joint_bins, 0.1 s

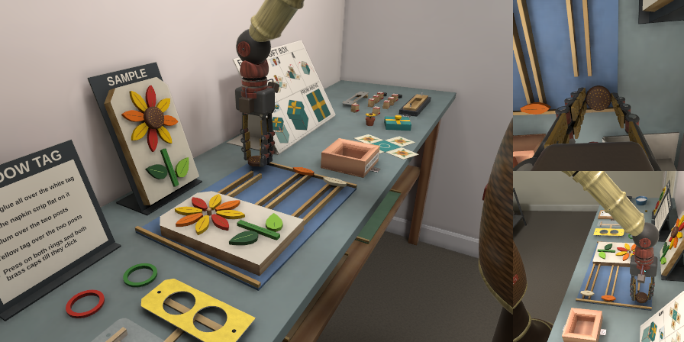R joints -8 54 18 68 0 40 -89, 733 106 46, 0 0 -100, 99 13 0, 48. Torso joints 327. Camera 68 814 465, 62 -66 -43, -74 -68 -3

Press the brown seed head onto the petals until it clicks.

124 123 128 132 128 129 135 76 128
